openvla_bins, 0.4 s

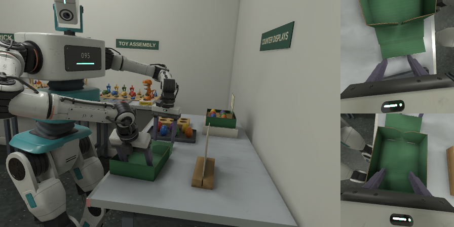R -120 192 883, 8 73 68, 97 11 -23, 86. L -30 126 1119, -9 96 26, -96 -15 22, 74. Base. Camera 1200, 5 -97 -24

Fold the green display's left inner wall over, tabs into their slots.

128 128 128 128 128 128 171 126 117 110 131 131 139 147 128 128 128
